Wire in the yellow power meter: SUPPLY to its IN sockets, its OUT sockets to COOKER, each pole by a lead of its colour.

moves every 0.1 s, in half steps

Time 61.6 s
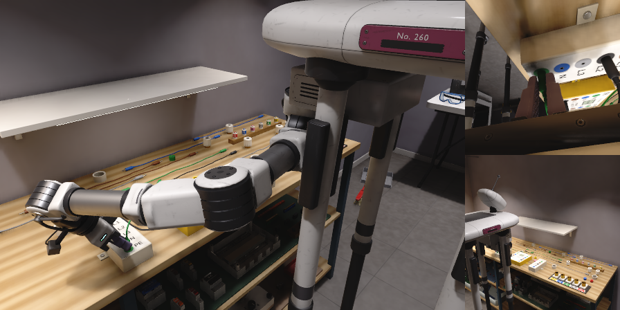C526 R432634410541582540431499572012e494572364

R500502500498500500500
hold
hold
hold
hold
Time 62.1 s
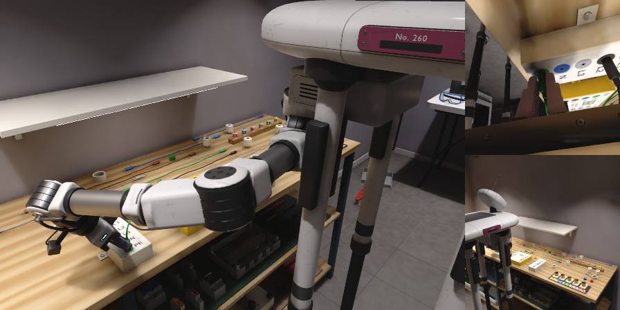C526 R432635410541582540431500572012e495572364

hold
R502498500
R502496500
R502496500498500500500
hold
hold
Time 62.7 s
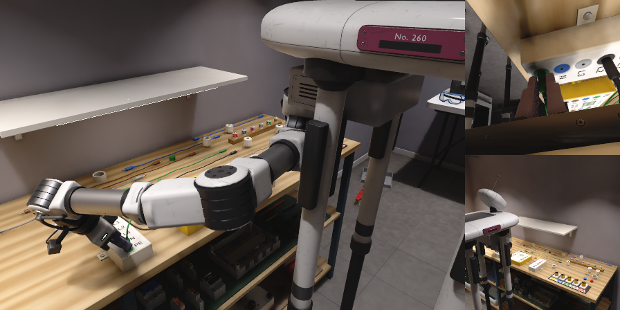C526 R432635410541583539431500572012e495571364

R500500500500500500500
hold
hold
hold
R500500500500500500510
R500500500500500500508
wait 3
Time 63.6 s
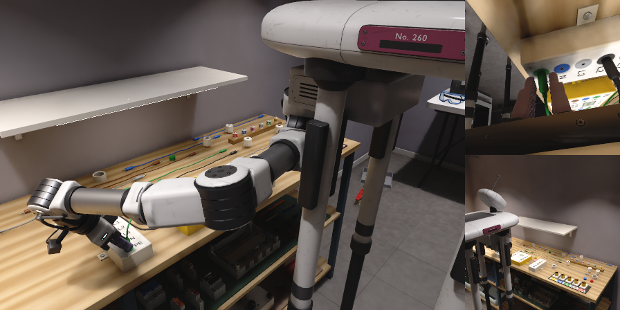C526 R432635410541583539431500572020e495572364

hold
R500498500
R494484492
R483466485
R471460489504500502500
R460466500506502506500
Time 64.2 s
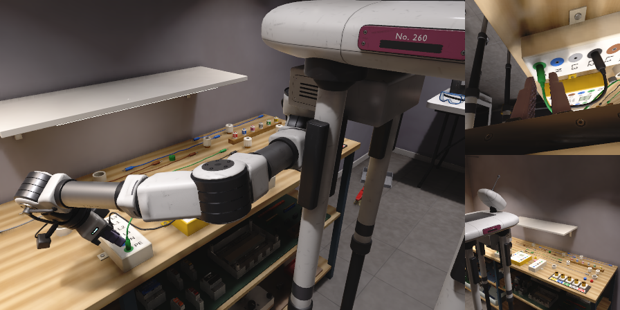C526 R428628408540582541431498572020e493569365

R441472525513506515500
R426474553519510523500
R418476578523512531500
R416476592526514537500
R421476602526514541500
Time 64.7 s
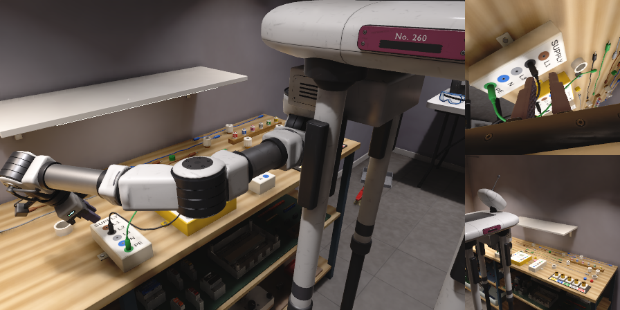C526 R408621426524582553443467576020e484572373

R427478607524512545500
R437480613522512547500
R445480617520512549500
R456484622520514549500
R466486626518516551500
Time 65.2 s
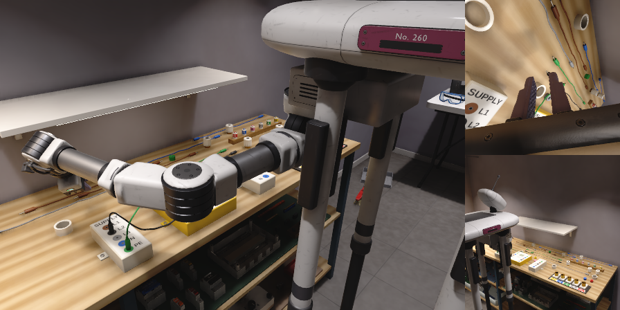C526 R394616456498574567474435571020e478578379

R482492629514520553500
R496496630511524556500
R516504627505528556500
R538512622502532554500
R559520611498538552500
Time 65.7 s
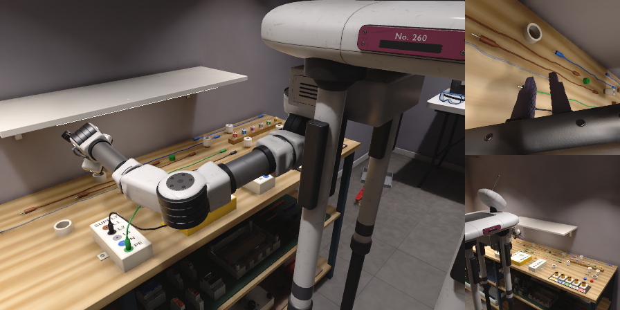C526 R397617489481565574525431567020e474586384

R577524599492544552528
R590522582488552551500
R597522566484560549500
R594526540484568551500
R591530518484572553500
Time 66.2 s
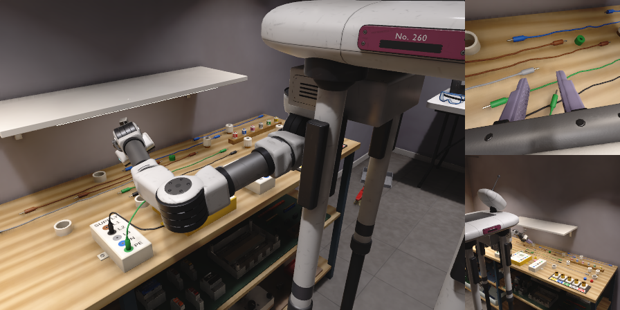C526 R421624506490567574583465544046e474590386

R576538494486570551500
R561544483490564549500
R541550480494550536500
R525550485495534524500
R514534491499518512500
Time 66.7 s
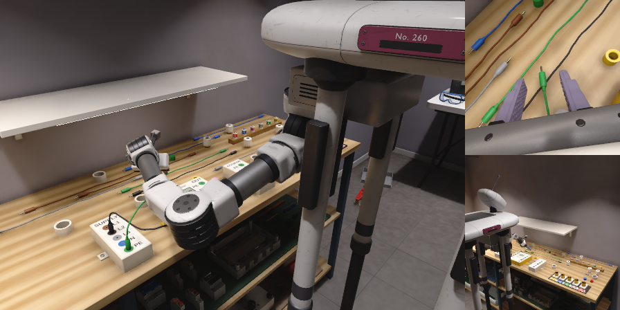C526 R433636502499570571600499502048e478597382

hold
R500502498500502500500
hold
hold
R498506504500498500472
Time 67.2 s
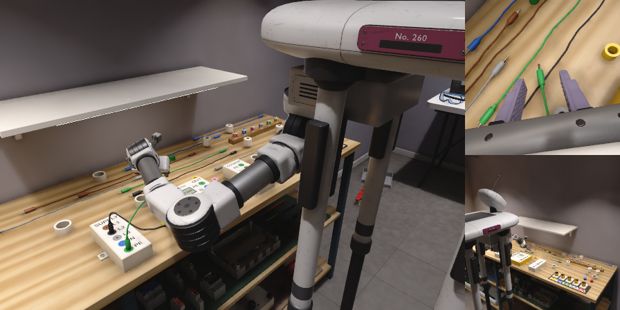C526 R433637502500570571600499501048e479598382

R496514508498498500500
R497524514
R495530516498500502500
R495530514498500502500
R497528512
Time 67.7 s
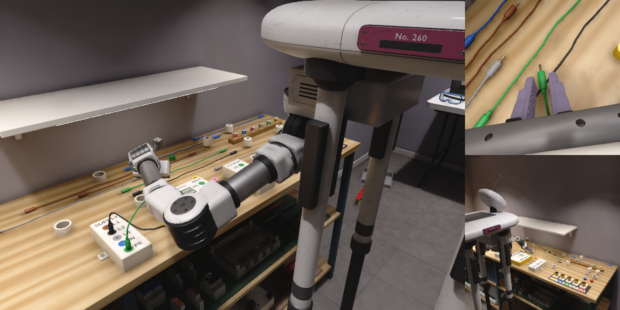C526 R432643506499571570600500501020e477600385

R498524506
R500522502
R500516502
R500510502
R500506500
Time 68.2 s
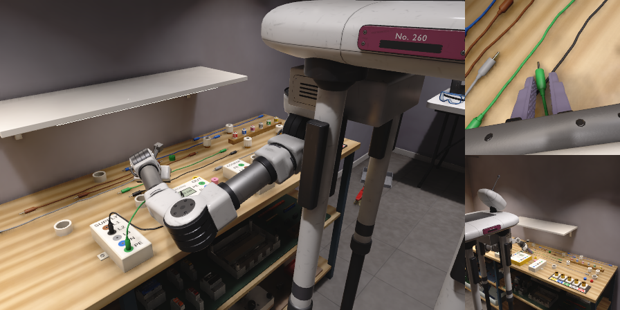C526 R432648507499571570600500502020e477602387

R500502500
hold
hold
R500502500
R500504500
hold
hold
R500504500498500500481
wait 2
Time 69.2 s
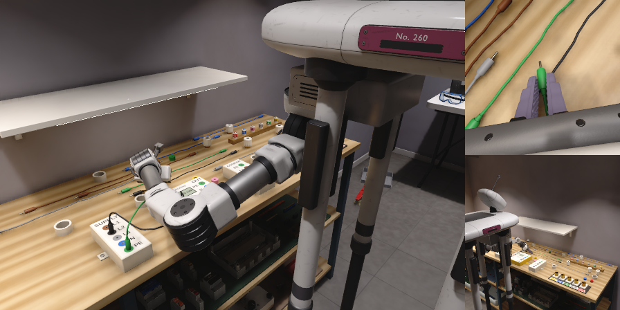C526 R432648507499572570600500502012e477602387

hold
hold
hold
R498490500498500502500
R496464502496502504500
R498434504488506511500
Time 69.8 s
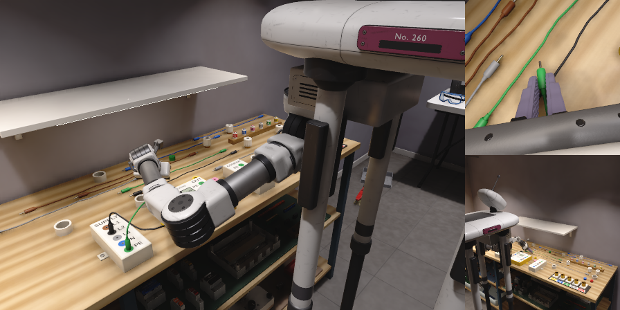C526 R431643507498573568600502501012e476600387

R500416502475512521500e467416514
R512416489465518528500e467392518
R529424475457522530500
R546438456451524528500
R559454441447526528500
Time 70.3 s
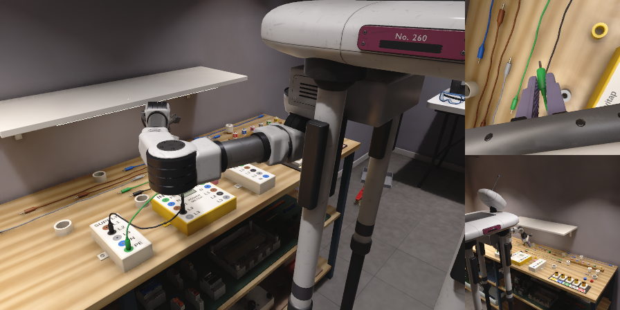C526 R439624501487591539594524477012e469571390

R565472433445528527500
R565484429441528525500
R561496429439528523500
R553508429437526521500e490442547
R535516430437522519500e478478551
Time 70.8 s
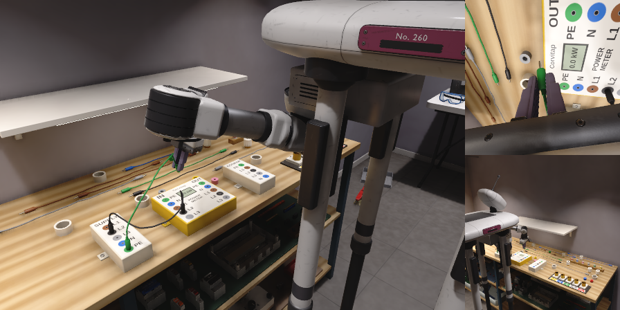C526 R455622482469595493579521442012e470547397

R511518431439520517500e472506551
R485518435443516513500e476506545
R465518442452512508500
R458518450466508506500
R462520462482504503500
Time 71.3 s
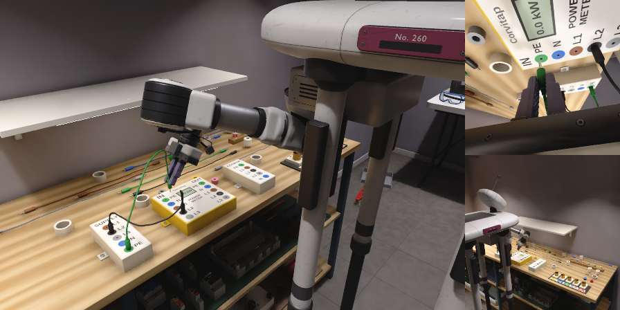C526 R448626467458581460570501429012e466546407

R477516473
R489508488498500500500
R498502498
hold
hold
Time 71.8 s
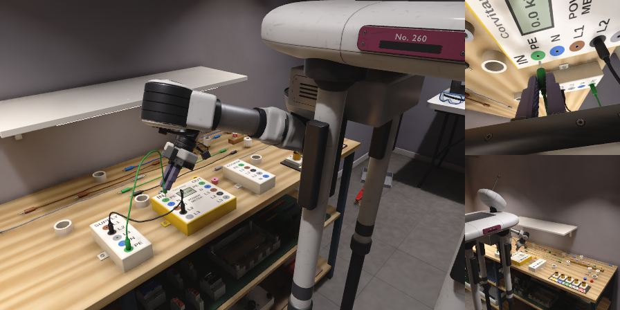C526 R446628465458580458570500428012e466546406

hold
hold
R500502500
R498506500
R496510500
R498512500
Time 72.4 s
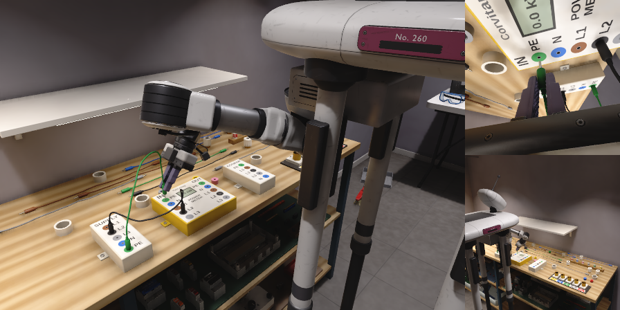C526 R446629465458580458570500428012e466547406

R500512500
R502512500
R500512502
R500512500
R500512500
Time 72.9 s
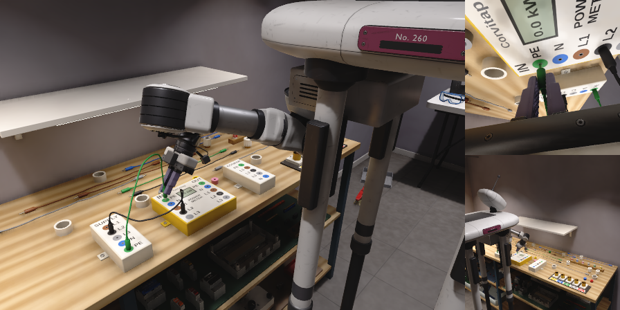C526 R446632465457580458570500428012e465548407

R500514500
R500516500
R500514500
R500518500
R500522500
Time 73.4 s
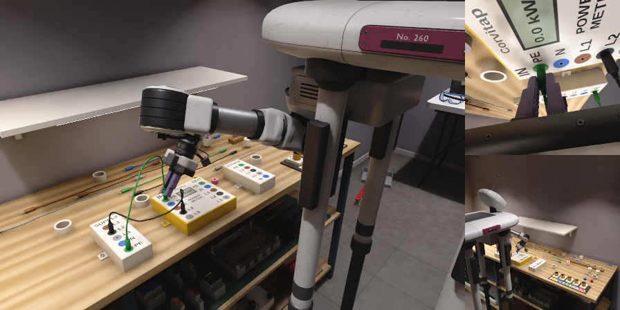C526 R446634465457580458570500429012e464549408

R500524500
R498502500500500500500
R500502500502500498500
hold
hold
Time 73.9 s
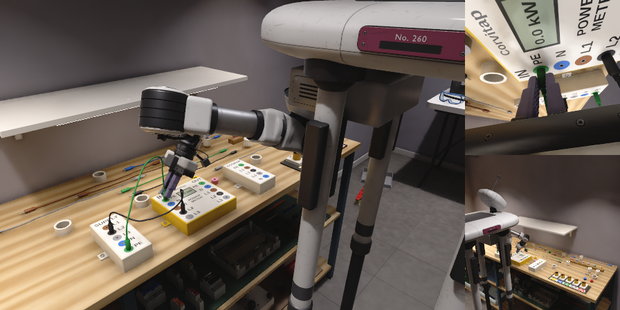C526 R446635465457580458570500429011e464550407

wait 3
R500500500
R500498500
hold
hold
R500498500500500500510
R500498500500500500509
hold
hold
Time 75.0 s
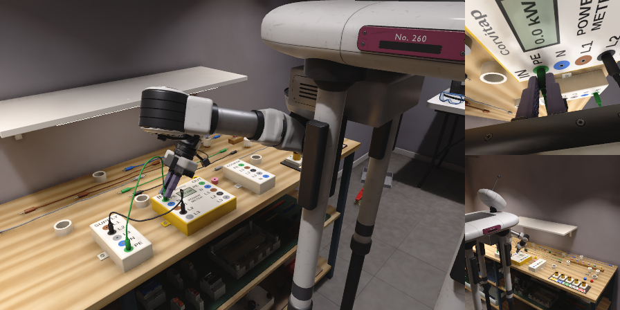C526 R446635465458581459570500428011e464550407

hold
hold
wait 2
R506492506
R515474513
R519466525504500498500
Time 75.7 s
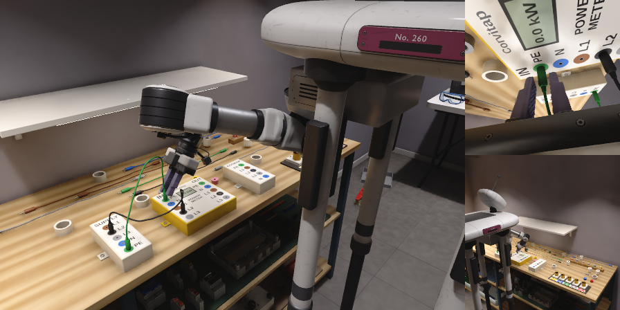C526 R447632466458580459570500428020e464548408

R520472533508500496500
R514486543518498489500
R505502556533498482500
R495512564545500476500
R487518569553502474500e507570444
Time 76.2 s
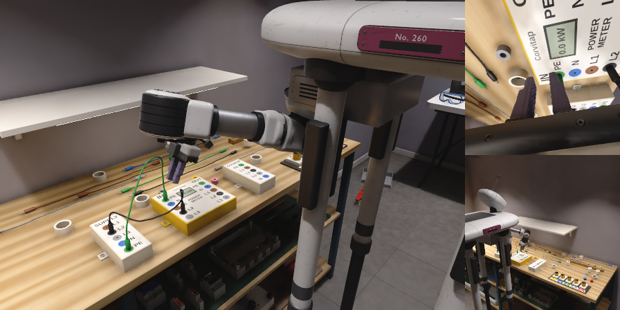C526 R450629479468592478571507430020e465552404

R481524569557504473500e511586439
R477528567557506473500e515594439
R473532561555510471500e518602449
R469536558553512468500e517614467
R463536556548512464500
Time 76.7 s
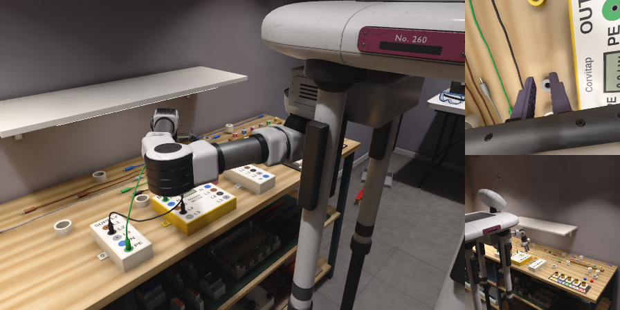C526 R444636494491597522570522432020e468577392

R452534552544514460500
R440526547534514454528
R426512539526514451500
R419496534518512455500
R417484528510508461500
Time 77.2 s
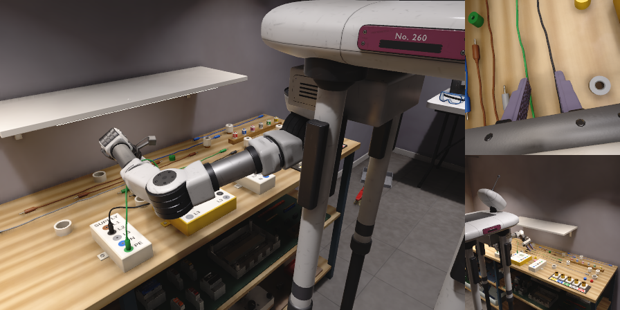C526 R428641506533580551570515431036e463596407

R421476522507504468500
R427476517503502474500
R437486513501502480500
R454502510501500488500
R472514505500500494500
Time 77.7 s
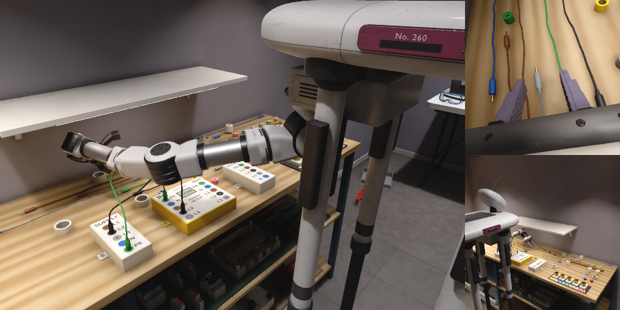C526 R409637512555564554569501428048e456593437

R486512501
hold
hold
R502504504498498500472
R507512512
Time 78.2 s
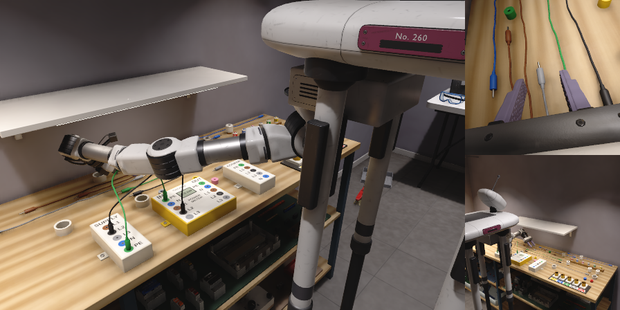C526 R408638513555564553570500428048e456592441

R513520519500498500500
R515526523500498502500
R513526521
R509524516500498500500
R506524510500498500500
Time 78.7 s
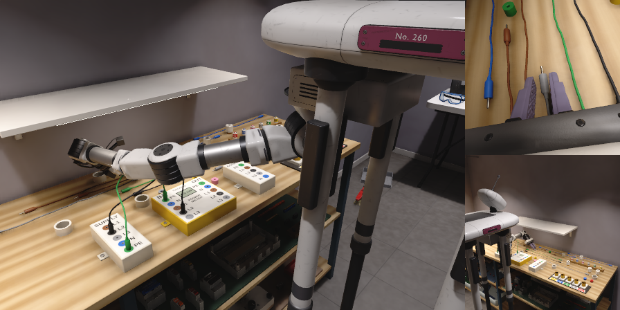C526 R411644518554564554571500429020e457596441

R504522504
R500516502
R500510502
hold
hold
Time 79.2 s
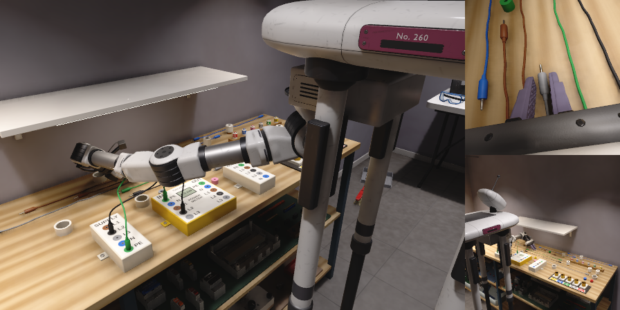C526 R412647518554564554571500430020e457598441

hold
R500506500498500500480
hold
hold
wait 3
R504502500500500500500
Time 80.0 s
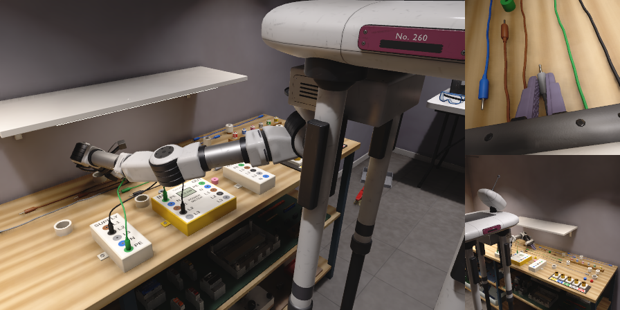C526 R411647518554564555571500430011e457598441

R514484505502500500500
R531464513508498500500
R559450523516498501500
R587446528522496501500
R605446523524494501500
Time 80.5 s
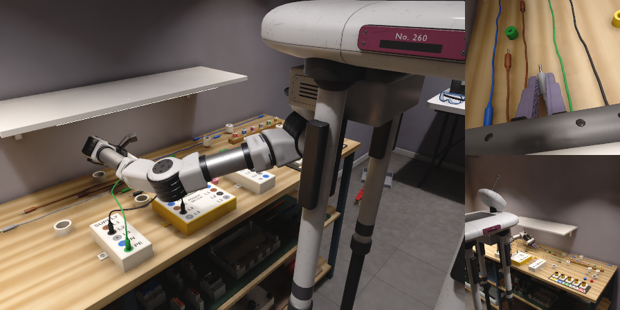C526 R423639523552560561572508431011e460601425

R611446513520492503500
R612444497514492507500
R607442479504490510500
R596442458495486512500
R583442440485482515500
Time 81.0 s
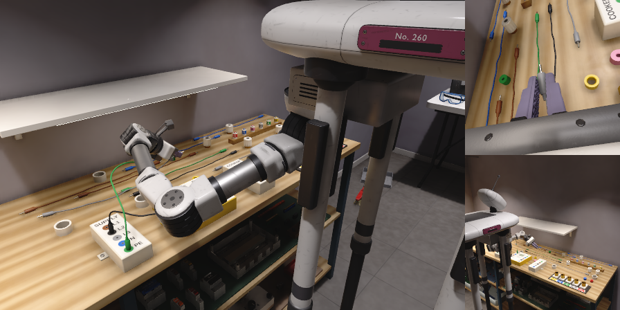C526 R451624520540559570578519440011e469604399

R567446427471478513500e524406411
R548454420461474514500e519380427
R526470413453474514500e517372445
R508484408449474512500
R492500406447478512500
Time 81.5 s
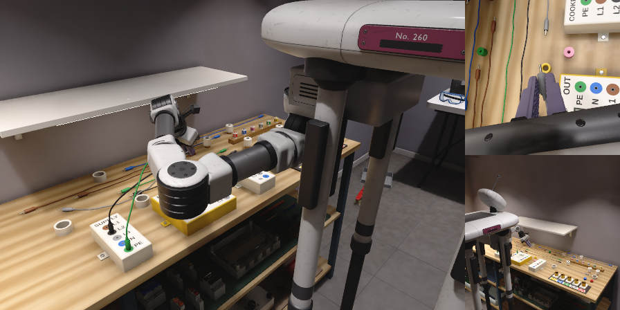C526 R462615501519582554587512452011e475576381

R486514409445482513500
R486526417442486511500
R494530424440490511500
R507532432440494511500
R517530437438494511500
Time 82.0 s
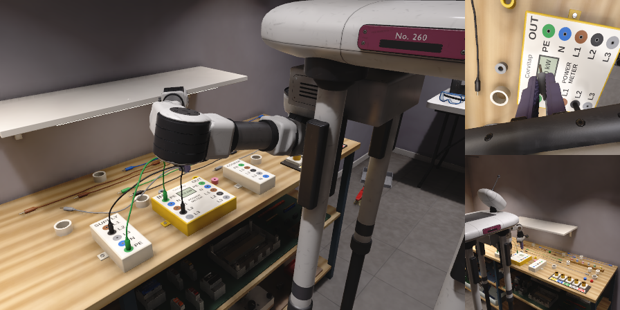C526 R461620479504600508592499461011e475552387

R523526437439494513500e469462567
R527520433441492515500e471478561
R527516425445490517500
R522510419449490520500
R514508419457492520500
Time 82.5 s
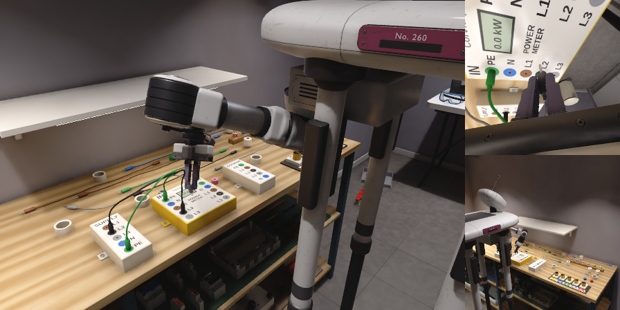C526 R467626458491587452596495472011e469542402

R506510424467494518500
R499514438481494513500
R494514456490496508500
R495508478
R498504492498500500500
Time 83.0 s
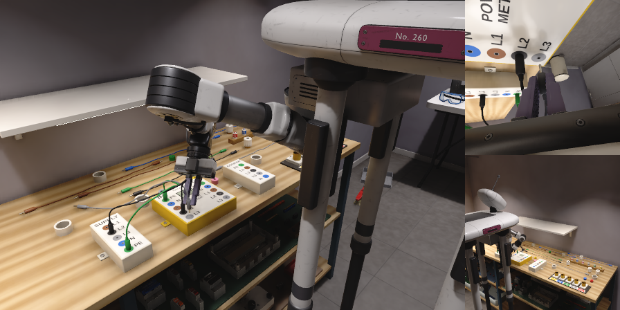C526 R467629444485576437597500477011e470539402

hold
hold
hold
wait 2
R500504502
R500508502
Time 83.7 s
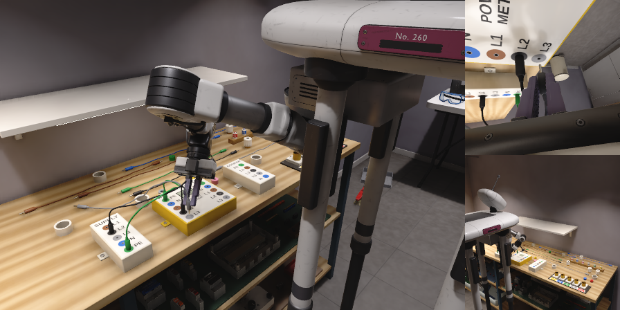C526 R467630444485576437597500477011e470539403

R500512502
R500512500
R500512500
R500510500
R500510500
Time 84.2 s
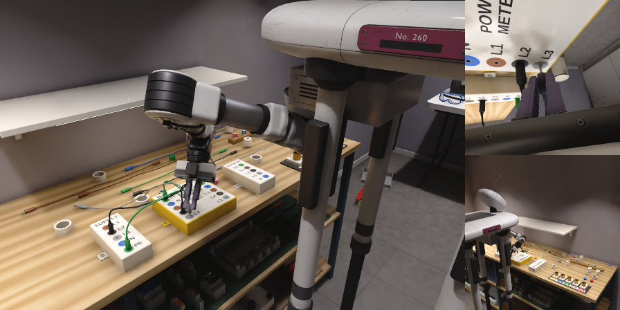C526 R467632444485576437597500477011e469541404

R500512500
R500516502
R500514502
R500516502
R500516502
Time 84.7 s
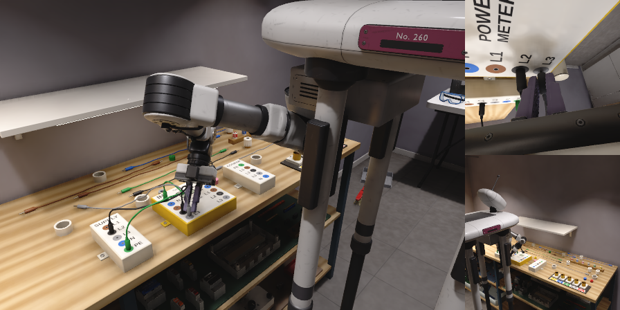C526 R467635444484575436597500477011e467543405

R500518502
R500522502
R500526502
R500526502
R498502500502500500500
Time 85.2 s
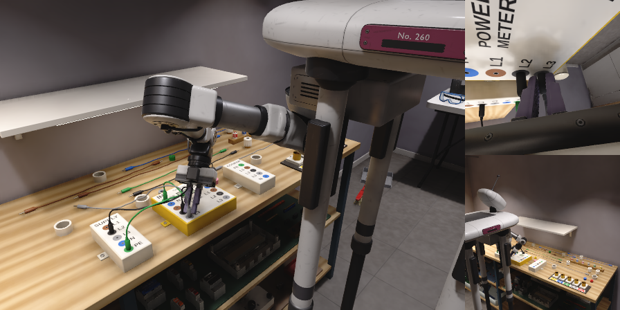C526 R467636444484574435597501477011e466545406

R500502500504500498500
hold
hold
R500502502
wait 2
R500500502504502500500
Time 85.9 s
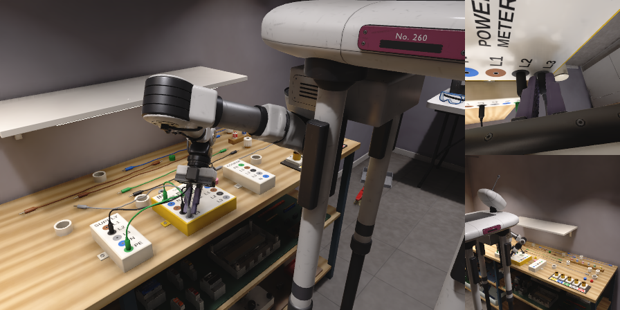C526 R467636444485575436597500477011e467544405

hold
R500498502
hold
hold
R500498502500500500510
R500498502500500500506
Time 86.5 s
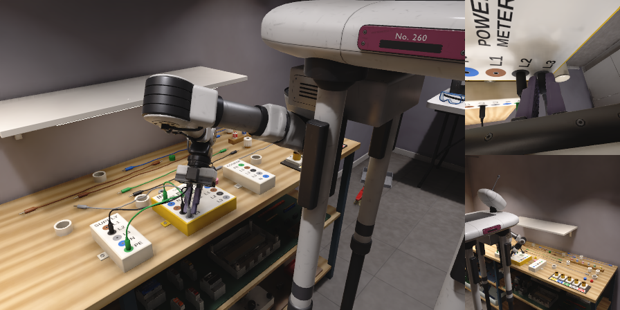C526 R467636444484576437597500476011e467544405

hold
hold
hold
hold
R500498502
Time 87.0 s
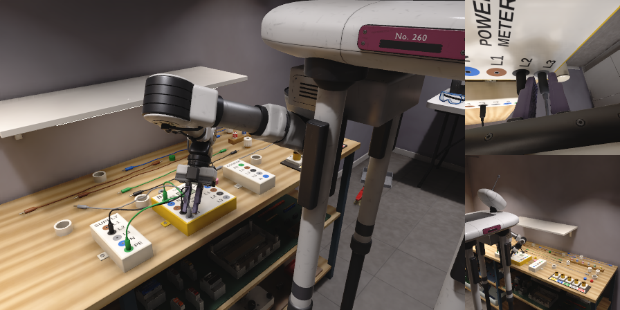C526 R467636444484576437597500476017e467544405

R505482514
R505466530502498500500
R498464544504498506500
R485468555509496516500
R461470566519492529500
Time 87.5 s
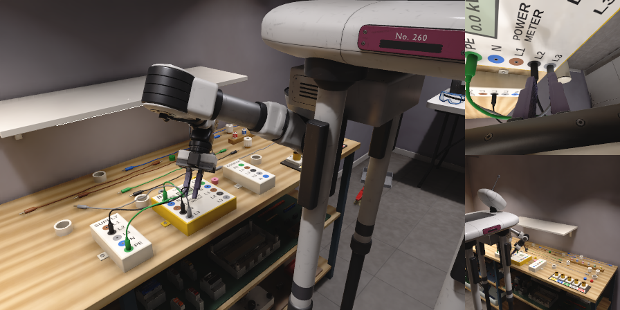C526 R465628455480578441597509478017e467540410

R439470575528488541500e497494514
R421476574536484546500e492524494
R409482568542482546500e493532484
R398488555546480546500e499526476
R392494543548476546500e503520470
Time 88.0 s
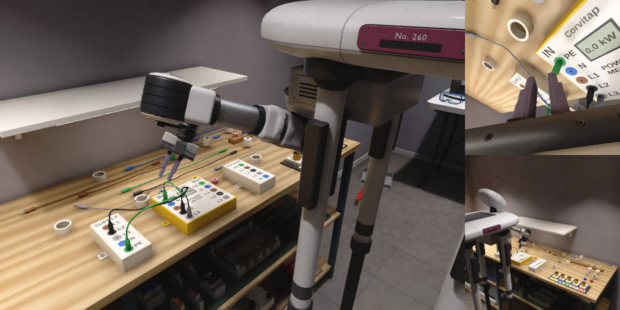C526 R443622472454581464586551506017e466543409

R389502529552474544500
R387506517556474539500
R384510507558472535500
R384512501560470531531
R386516495563468529500
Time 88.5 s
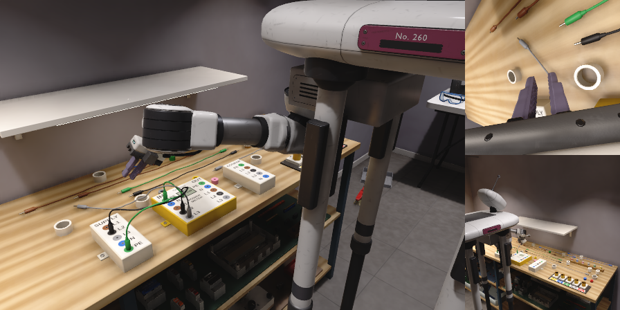C526 R412624476435575489558559556017e467555397

R389518489567466527500
R395522485571466523500
R403526482571466521500
R423534482571468515500
R445542485565472511500
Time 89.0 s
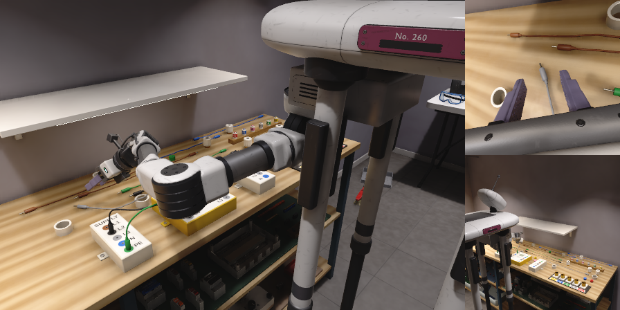C526 R389630472423563509529522593048e473582385

R469550487546480508500
R486550495528488505500
R496532498
hold
R500500498500500500500
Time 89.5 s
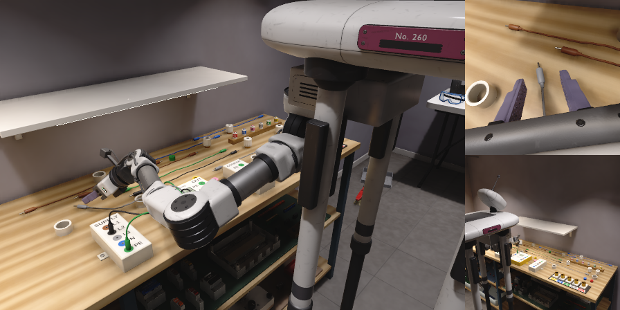C526 R385639470420558515519500598048e478598383

hold
R498502500500500500472
R492506498
R484510499500498500500e494500506
R474516499502496500500e491502512
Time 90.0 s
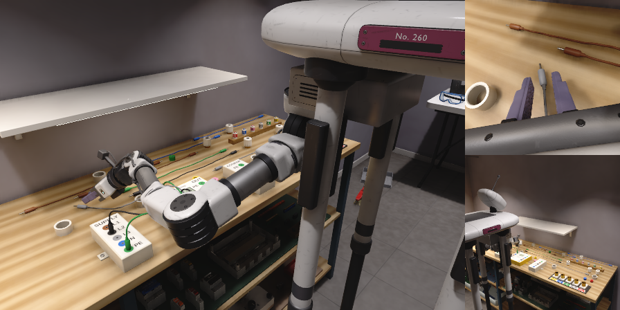C526 R383640470420558515518500598027e477598384

R468522499
R472524499500498500500
R480524499500498500500
R490522500
R496520498
